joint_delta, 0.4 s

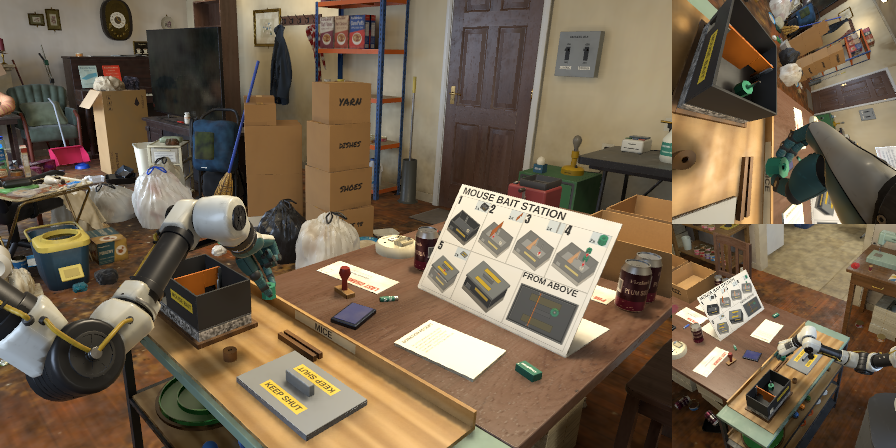R joints 22 32 99 27 -72 -30, 554 -428 148, 20 -39 -90, 90 44 1, 22, tips 15 28 124, 23 66 125, 7 65 125, -10 42 56, -22 42 51. Torso joints 329. Base. Camera -301 -876 600, 89 32 -32, 34 -94 1

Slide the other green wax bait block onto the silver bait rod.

R573341513412408405486t501513497i499493498m500492497r500500500l501499501 B500500500
